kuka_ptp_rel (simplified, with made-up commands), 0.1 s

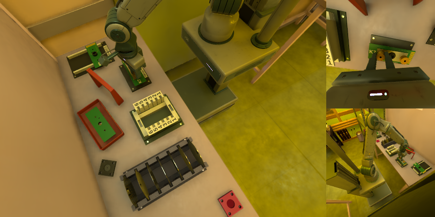R joints -46 34 -51 119 38 45 136, 486 38 911, 0 0 -100, 26 -96 0, 23. Torso joints 507. Base. Camera 546 428 1440, -15 -35 -93, -88 47 -4

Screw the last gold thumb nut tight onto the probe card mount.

PTP_REL {A1 -0.05, A2 -0.04, A3 -0.03, A4 0.05, A5 -0.01, A6 -0.06, A7 0.04}
GRIP(45.2)
